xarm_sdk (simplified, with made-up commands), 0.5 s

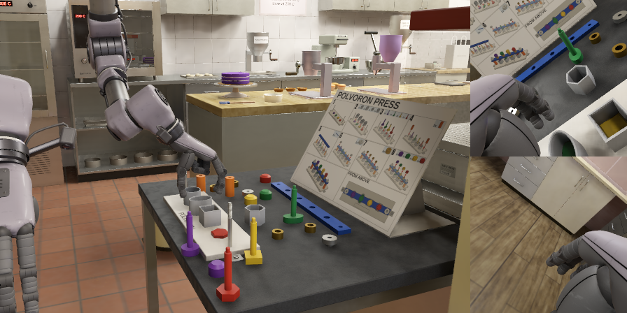R 620 59 124, 0 0 -100, 100 0 0, 96, tips 15 -12 123, 26 105 124, 5 106 125, -16 106 122, -40 102 103. L 217 397 67, -1 1 -100, 1 -100 -1, 66, tips 15 -6 124, 24 -88 125, 5 -87 126, -12 -42 61, -27 -39 55. Base. Camera 1143 117 397, -90 35 -25, 37 93 0
right.set_servo_cartesian([619.7, 58.6, 123.6, -180.0, 0.0, 90.0])
right.set_gripper_position(850)
right.move_thumb(15.0, -12.0, 123.1)
right.move_index(25.9, 105.4, 124.4)
right.move_middle(5.0, 106.3, 125.3)
right.move_ring(-16.1, 106.2, 121.7)
right.move_little(-39.7, 102.0, 103.2)
left.set_servo_cartesian([216.5, 396.9, 66.6, -179.7, 0.4, 0.4])
left.set_gripper_position(588)
left.move_thumb(15.1, -6.0, 124.4)
left.move_index(24.2, -87.7, 125.4)
left.move_middle(5.0, -87.1, 125.6)
left.move_ring(-11.6, -41.8, 60.9)
left.move_little(-27.5, -39.2, 54.8)
base.move(0.0, 0.0, 0.0)

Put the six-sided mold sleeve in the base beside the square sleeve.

right.set_servo_cartesian([619.9, 58.8, 123.6, -180.0, 0.0, 90.0])
left.set_servo_cartesian([272.6, 475.7, 75.6, -179.9, 0.2, 5.1])
left.set_gripper_position(592)
left.move_thumb(15.2, -5.1, 124.3)
left.move_index(24.0, -87.2, 125.4)
left.move_middle(5.0, -87.8, 125.6)
left.move_ring(-11.6, -40.3, 65.3)
left.move_little(-27.4, -37.8, 58.8)
